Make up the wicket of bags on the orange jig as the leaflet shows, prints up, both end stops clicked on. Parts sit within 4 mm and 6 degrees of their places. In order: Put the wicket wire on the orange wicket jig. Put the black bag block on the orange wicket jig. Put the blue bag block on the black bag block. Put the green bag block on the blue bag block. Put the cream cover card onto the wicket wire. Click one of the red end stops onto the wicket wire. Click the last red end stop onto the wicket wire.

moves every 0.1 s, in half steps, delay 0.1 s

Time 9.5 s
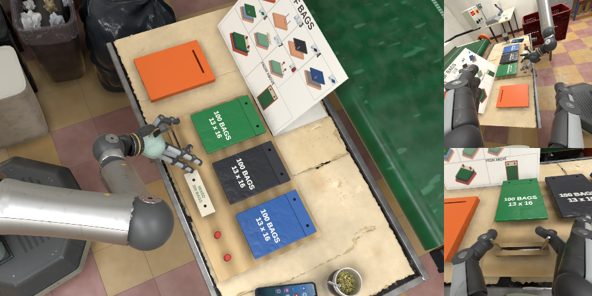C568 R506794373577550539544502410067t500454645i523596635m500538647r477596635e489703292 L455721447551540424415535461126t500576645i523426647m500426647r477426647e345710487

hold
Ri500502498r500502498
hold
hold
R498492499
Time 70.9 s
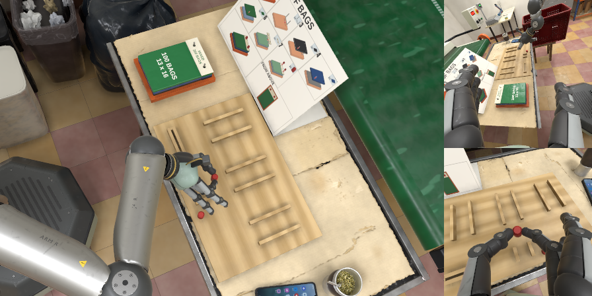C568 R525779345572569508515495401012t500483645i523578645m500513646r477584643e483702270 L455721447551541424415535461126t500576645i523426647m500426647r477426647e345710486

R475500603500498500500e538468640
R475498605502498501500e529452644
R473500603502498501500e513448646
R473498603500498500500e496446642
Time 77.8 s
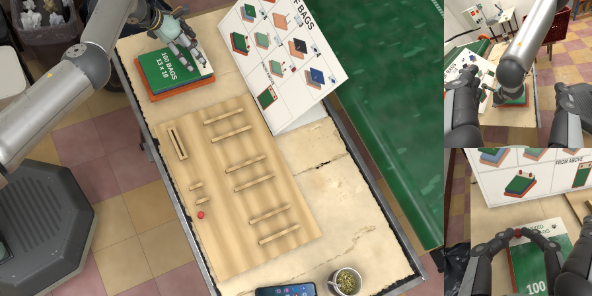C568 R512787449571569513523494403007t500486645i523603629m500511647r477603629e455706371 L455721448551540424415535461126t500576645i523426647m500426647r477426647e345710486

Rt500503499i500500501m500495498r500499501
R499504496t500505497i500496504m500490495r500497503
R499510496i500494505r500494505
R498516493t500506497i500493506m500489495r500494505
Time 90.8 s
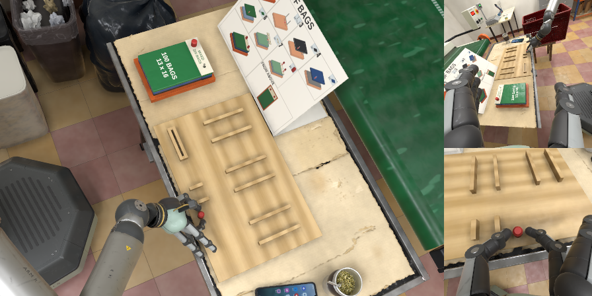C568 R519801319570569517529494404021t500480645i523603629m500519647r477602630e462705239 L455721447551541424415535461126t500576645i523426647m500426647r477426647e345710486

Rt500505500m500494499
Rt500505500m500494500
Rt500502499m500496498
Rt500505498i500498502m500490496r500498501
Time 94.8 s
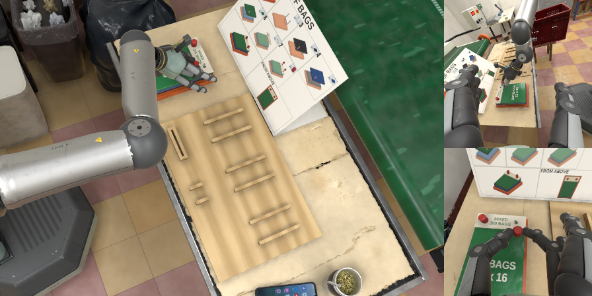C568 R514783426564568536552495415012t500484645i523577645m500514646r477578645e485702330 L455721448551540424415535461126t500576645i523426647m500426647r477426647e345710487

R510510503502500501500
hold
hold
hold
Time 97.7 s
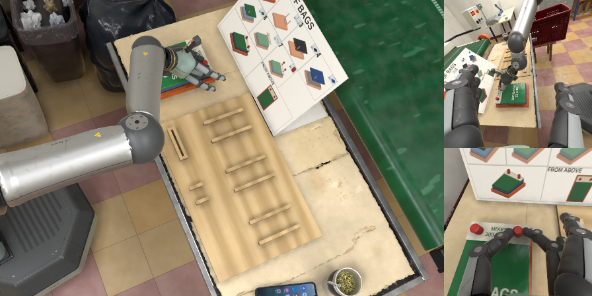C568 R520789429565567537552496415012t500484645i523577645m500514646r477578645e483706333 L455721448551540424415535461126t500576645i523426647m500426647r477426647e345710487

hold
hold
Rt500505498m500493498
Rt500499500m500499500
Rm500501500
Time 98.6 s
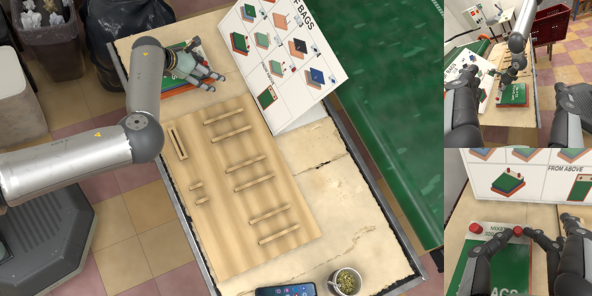C568 R520789430564567536552496415016t500482645i523577645m500516647r477578645e483706334 L455721448551540424415535461126t500576645i523426647m500426647r477426647e345710487

R498484499495500503500
Ri500506497r500506497
Ri500513493r500513493
R501498496i500514492r500514492
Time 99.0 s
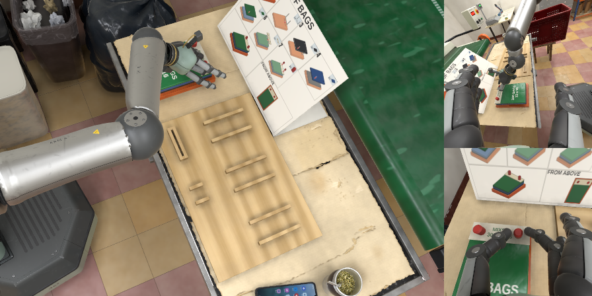C568 R520787430563570534553494415022t500480645i523580644m500519647r477580644e483704335 L455721448551540424415535461126t500576645i523426647m500426647r477426647e345710487

Ri500513492r500513492
Ri500511492r500511493
R499498498i500509494r500509494
Rt500504500i500508494m500496500r500507494
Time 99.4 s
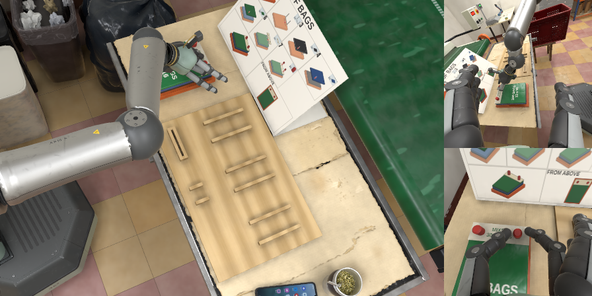C568 R521787430563570534553494415022t500479645i523596634m500519647r477597634e483704335 L455721448551540424415535461126t500576645i523426647m500426647r477426647e345710487

Rt500505500i500505496m500494500
R499498498t500505500
Rt500505500m500494500
Rt500505500m500494500
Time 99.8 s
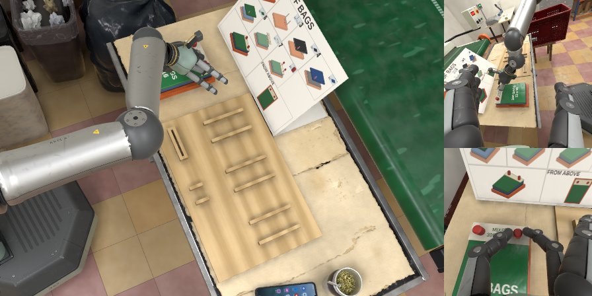C568 R520787430563570534553494415013t500484645i523600631m500514647r477599633e483704335 L455721448551540424415535461126t500576645i523426647m500426647r477426647e345710487

R499498498t500505500m500494500
Rt500505500m500494500
Rt500505500m500497499
R499502498t500501499m500496498
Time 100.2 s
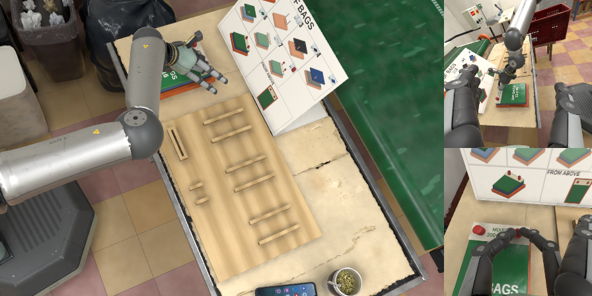C568 R520787430563570534553494415003t500488645i523600631m500509648r477598633e483704335 L455721448551540424415535461126t500576645i523426647m500426647r477426647e345710487

R499508498t500504498i500501499m500491496r500503498
R499512498i500498502m500489495r500499500
R499518498t500504498i500496503r500497502
R497524495t500505498i500495504m500488495r500495504
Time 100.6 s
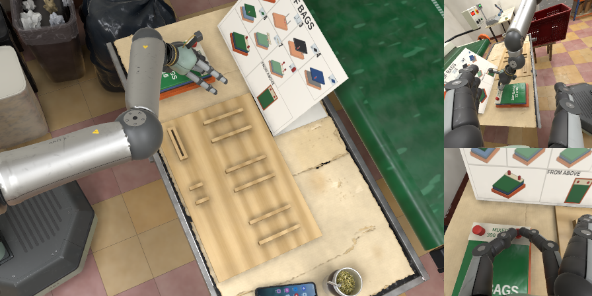C568 R520787430564569534552494415002t500489644i523599633m500509647r477598633e482705335 L455720447551540424415535461126t500576645i523426647m500426647r477426647e345710487

R497528495i500495504r500493505
R497528495t500505498i500494504
R497528495i500496503r500494504
Rr500494504
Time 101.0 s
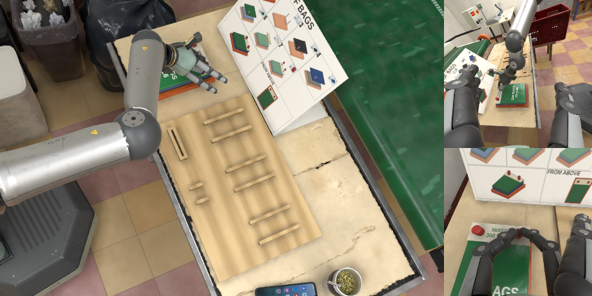C568 R520788430564568535552494415002t500490644i523592638m500510647r477591638e482705335 L455720447552540424415536461126t500576645i523426647m500426647r477426647e345710486

Ri500497502r500494504
Ri500498501
R497520495t500502499i500499500m500493498r500499500
R497508497t500500501i500502499m500499500r500503498
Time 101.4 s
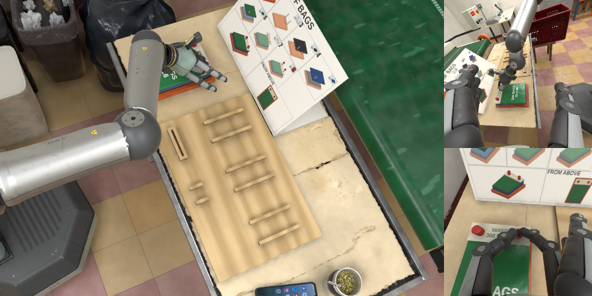C568 R521788430565568535552494415002t500490644i523589640m500510647r477585642e482705335 L455721447551540424415535461126t500576645i523426647m500426647r477426647e345710486

R499500498t500499500m500501500
R499494498
R499494498t500498500m500501500
Rm500501500
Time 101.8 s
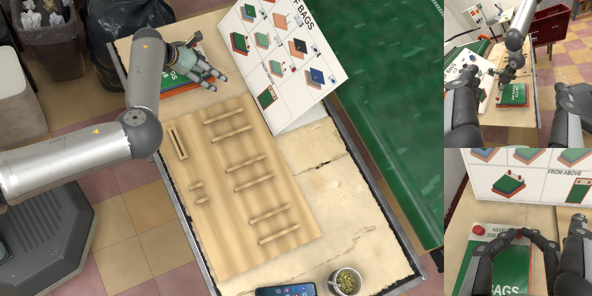C568 R520787430563569534553494415004t500489644i523592638m500511647r477588640e482705335 L455721448551540424415535461126t500576645i523426647m500426647r477426647e345710487

R499502498t500495500i500501499m500506500r500502499
R499510498t500491500i500505496m500510499r500508495
R499514496t500491501i500504497r500510492
R499514496i500506496m500507500r500509493
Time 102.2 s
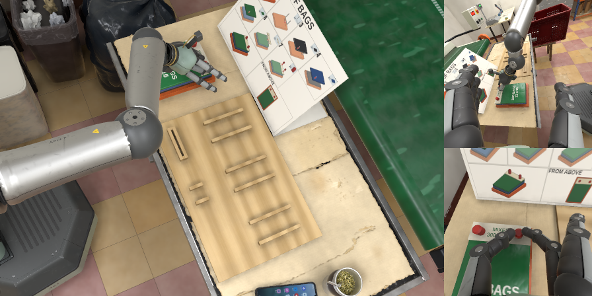C568 R520788430563570534553494415013t500485644i523591639m500516647r477591638e482705336 L455721448551540424415535461126t500576645i523426647m500426647r477426647e345710487

R501510496i500510491m500502500
Ri500508493r500503498
Ri500507494m500499500r500504497
R499498498r500504497
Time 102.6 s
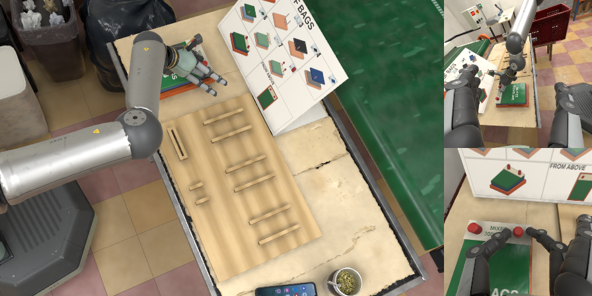C568 R520790430563570534553494415025t500479645i523599632m500521646r477597634e482706336 L455721448551540424415535461126t500576645i523426647m500426647r477426647e345710487

Rm500499500r500504496
R499498498t500504500m500497500
Rt500505500m500495500
Rt500505500
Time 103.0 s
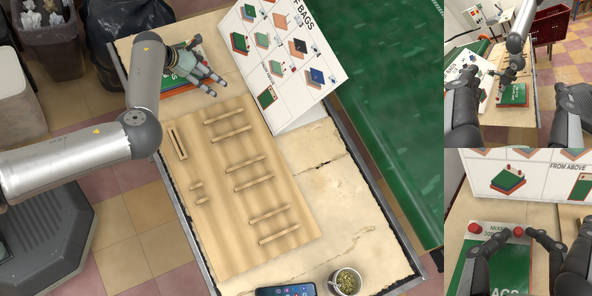C568 R520790430563570534553494415023t500479645i523603629m500520646r477601630e482706336 L455721448551540424415535461126t500576645i523426647m500426647r477426647e345710487

Rt500505500m500495500
Rt500505500m500498500
Rt500502499m500497499
R499496496t500504498i500498502m500492497r500497503
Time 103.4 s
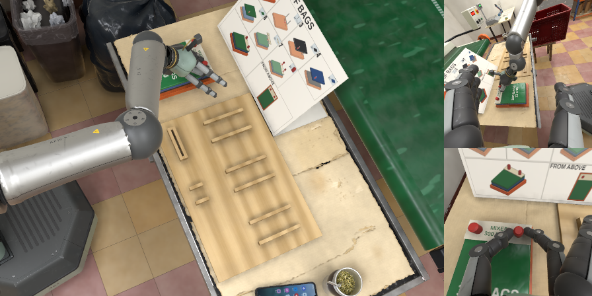C568 R520790430563570534553494415015t500484645i523603629m500517647r477602629e482706336 L455721448551540424415535461126t500576645i523426647m500426647r477426647e345710487

R499494496t500507497i500494505m500487495r500494505
R499492498t500508497i500494505m500487495r500494505
R499490498t500509496i500494505m500487495r500494505
Ri500494505r500494505
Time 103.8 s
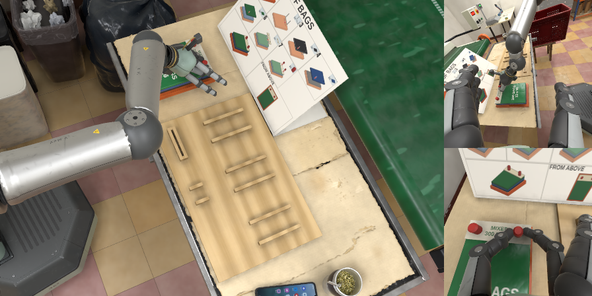C568 R520789430563570534553494415013t500484645i523598633m500515646r477597634e482706335 L455721448551540424415535461126t500576645i523426647m500426647r477426647e345710487

Rt500509497i500494505r500493505
Ri500493505r500493505
Rr500493504
Rr500493504
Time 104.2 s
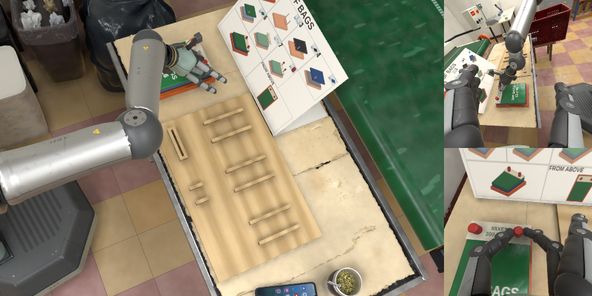C568 R520789430563570534553494415013t500485645i523591639m500515646r477590639e482705335 L455721448551540424415535461126t500576645i523426647m500426647r477426647e345710487

Ri500497502
R501502498r500494503
R501506498
R499506498
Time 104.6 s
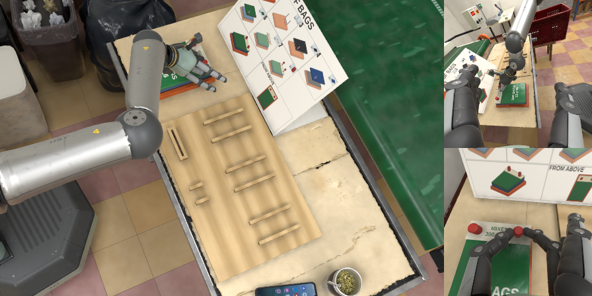C568 R520790430563570534553494415013t500485645i523587641m500515646r477582643e482706336 L455721448551540424415535461126t500576645i523426647m500426647r477426647e345710487

R499504498r500496502
hold
hold
hold
Rt500504499m500494498
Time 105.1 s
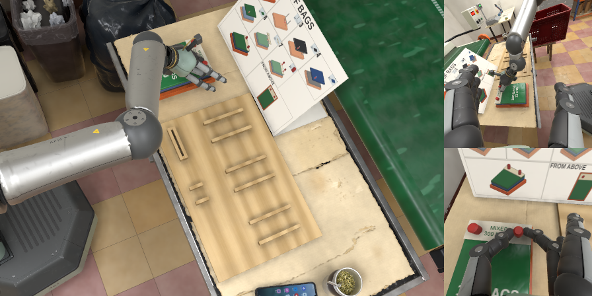C568 R520791430563570534553494415014t500484645i523587641m500516647r477578645e482706336 L455721448551540424415535461126t500576645i523426647m500426647r477426647e345710487

Rt500499500m500499500r500501500
Rm500501500
Rt500499500
Rt500499500m500501500
Rt500499500
Rt500495500i500501499m500505500r500501499
Rt500491500i500508494m500508500r500510494
Rt500488500i500509494m500511500r500513493
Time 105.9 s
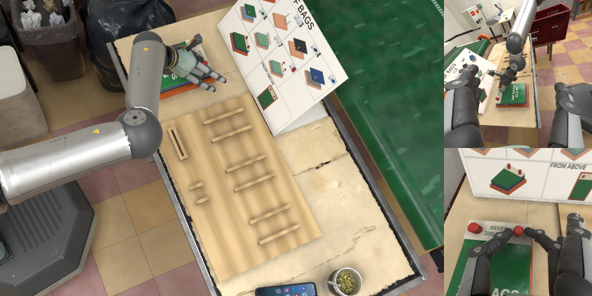C568 R520791430563570534553494415024t500480645i523588640m500521647r477581644e482706336 L455721448551540424415535461126t500576645i523426647m500426647r477426647e345710487

Rt500487500i500511492m500512500r500514492
Rt500487500i500509493m500512500r500512491
Rt500487500i500506494m500512500r500507495
Rt500487500i500504496m500512500r500505496
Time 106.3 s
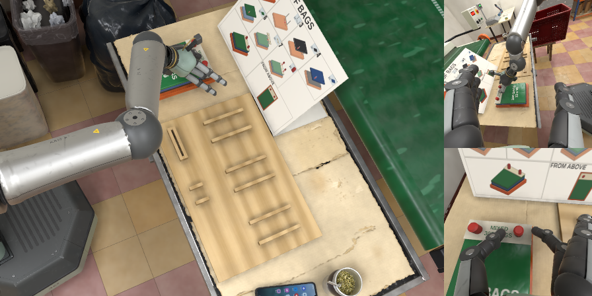C568 R520791430563570534553494415048t500467645i523599632m500533647r477595636e482706336 L455721448551540424415535461126t500576645i523426647m500426647r477426647e345710487

Rt500490500i500503497
Rr500505496
Rr500504496
hold
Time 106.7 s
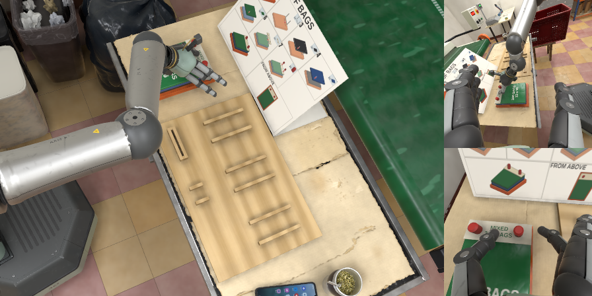C568 R520791430563570534553494415069t500457645i523600632m500543647r477600631e482706336 L455721448551540424415535461126t500576645i523426647m500426647r477426647e345710487

Rr500503497
Ri500504496
hold
R499486498
R499468498r500504496
R498444491
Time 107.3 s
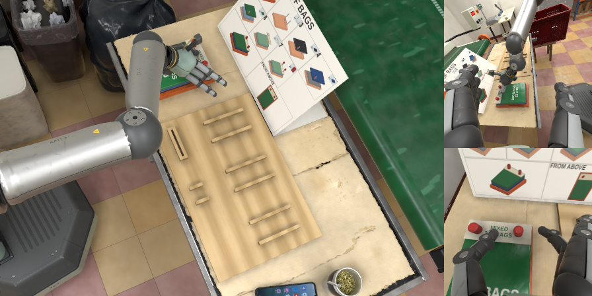C568 R520790430563570534553494415069t500456645i523600632m500543647r477600632e482706336 L455721448551540424415535461126t500576645i523426647m500426647r477426647e345710487

R497424479
R494422459
R492432436
R490440419
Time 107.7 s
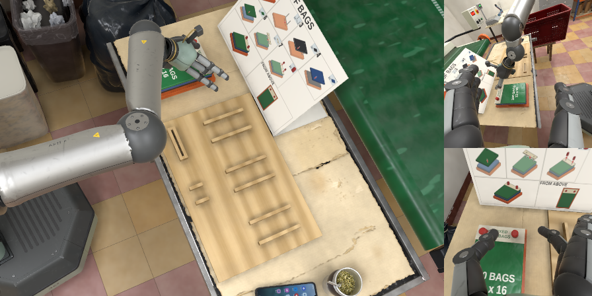C568 R519774424563569534553494415069t500456645i523600632m500543647r477600632e486696326 L455721448551540424415535461126t500576645i523426647m500426647r477426647e345710487

R489446415
R489448415
R489448416
R491456425
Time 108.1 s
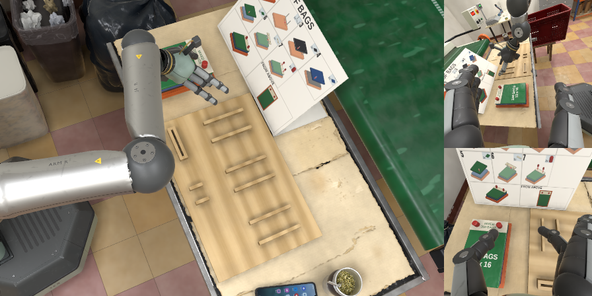C568 R517762406563569535553494415069t500456645i523600632m500543647r477600632e489689309 L455721447551540424415535461126t500576645i523426647m500426647r477426647e345710486

R492466442
R495478464
hold
hold
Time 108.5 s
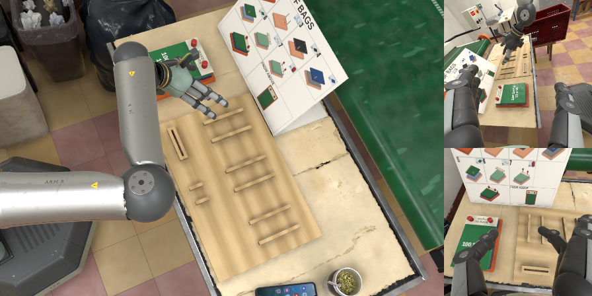C568 R516756396563569534553494415069t500456645i523600632m500543647r477600632e489687301 L455721447551540424415535461126t500576645i523426647m500426647r477426647e345710487

hold
hold
hold
hold
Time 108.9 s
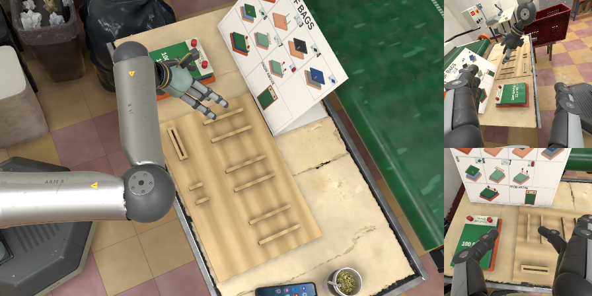C568 R516756396563570534553494415069t500456645i523600632m500543647r477600632e489687301 L455721447551540424415535461126t500576645i523426647m500426647r477426647e345710487

hold
R499498498
hold
hold
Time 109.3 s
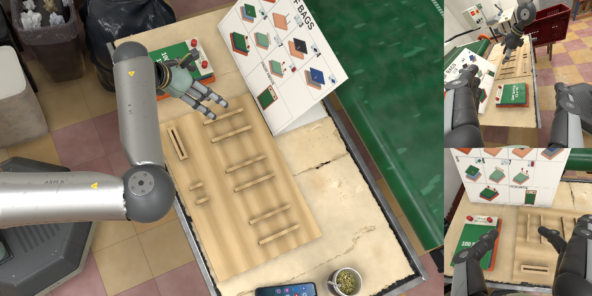C568 R516756396563570534553494415069t500456645i523600632m500543647r477600632e489687301 L455721447551540424415535461126t500576645i523426647m500426647r477426647e345710487

hold
hold
hold
hold
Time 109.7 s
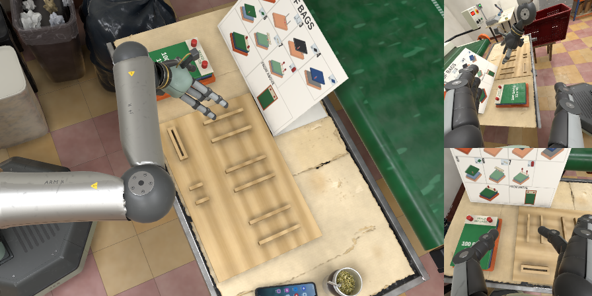C568 R516756396563570534553494415069t500456645i523600632m500543647r477600632e489687301 L455721447551540424415535461126t500576645i523426647m500426647r477426647e345710487

done
